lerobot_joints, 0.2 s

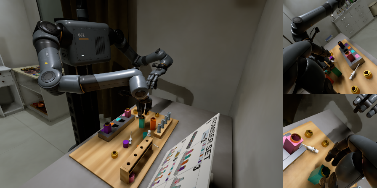R joints 44 26 -46 86 81 -78 -59, 525 15 95, 0 0 -100, -33 95 0, 36, tips 16 20 123, 26 73 125, 6 73 125, -13 40 66. L joints 0 47 0 120 99 -77 -56, 447 193 181, 5 -34 -94, -12 93 -35, 96, tips 17 13 122, 29 -106 123, 6 -107 125, -18 -107 121. Torso joints 704. Camera 925 -482 493, -58 70 -40, 76 65 4
{"right_j1.pos": 43.8, "right_j2.pos": 25.8, "right_j3.pos": -45.8, "right_j4.pos": 86.1, "right_j5.pos": 80.7, "right_j6.pos": -77.7, "right_j7.pos": -59.3, "right_grip.pos": 37, "right_thumb_x.pos": 16.4, "right_thumb_y.pos": 20.5, "right_thumb_z.pos": 123.5, "right_index_x.pos": 25.9, "right_index_y.pos": 72.9, "right_index_z.pos": 124.9, "right_middle_x.pos": 5.6, "right_middle_y.pos": 73.0, "right_middle_z.pos": 124.6, "right_ring_x.pos": -13.1, "right_ring_y.pos": 40.3, "right_ring_z.pos": 66.4, "left_j1.pos": 0.3, "left_j2.pos": 46.6, "left_j3.pos": -0.1, "left_j4.pos": 120.2, "left_j5.pos": 98.5, "left_j6.pos": -77.4, "left_j7.pos": -56.1, "left_grip.pos": 100, "left_thumb_x.pos": 16.9, "left_thumb_y.pos": 12.7, "left_thumb_z.pos": 122.0, "left_index_x.pos": 29.1, "left_index_y.pos": -106.0, "left_index_z.pos": 123.5, "left_middle_x.pos": 5.6, "left_middle_y.pos": -107.0, "left_middle_z.pos": 124.6, "left_ring_x.pos": -18.0, "left_ring_y.pos": -107.0, "left_ring_z.pos": 121.0, "t1.pos": 704.4}

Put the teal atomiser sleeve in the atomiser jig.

{"right_j1.pos": 43.0, "right_j2.pos": 24.6, "right_j3.pos": -46.9, "right_j4.pos": 83.2, "right_j5.pos": 79.9, "right_j6.pos": -76.0, "right_j7.pos": -61.8, "right_grip.pos": 38, "right_thumb_x.pos": 16.9, "right_thumb_y.pos": 21.1, "right_thumb_z.pos": 124.2, "right_index_x.pos": 26.4, "right_index_y.pos": 72.6, "right_index_z.pos": 124.2, "right_middle_x.pos": 5.6, "right_middle_y.pos": 72.3, "right_middle_z.pos": 124.6, "right_ring_x.pos": -13.3, "right_ring_y.pos": 40.0, "right_ring_z.pos": 66.2, "left_j1.pos": 0.2, "left_j2.pos": 46.6, "left_j3.pos": -0.1, "left_j4.pos": 120.2, "left_j5.pos": 98.5, "left_j6.pos": -77.4, "left_j7.pos": -56.1, "left_grip.pos": 100, "left_thumb_x.pos": 16.8, "left_thumb_y.pos": 12.6, "left_thumb_z.pos": 122.0, "left_index_x.pos": 29.1, "left_index_y.pos": -106.0, "left_index_z.pos": 123.5, "left_middle_x.pos": 5.6, "left_middle_y.pos": -106.9, "left_middle_z.pos": 124.6, "left_ring_x.pos": -18.0, "left_ring_y.pos": -107.0, "left_ring_z.pos": 121.0, "t1.pos": 704.4}
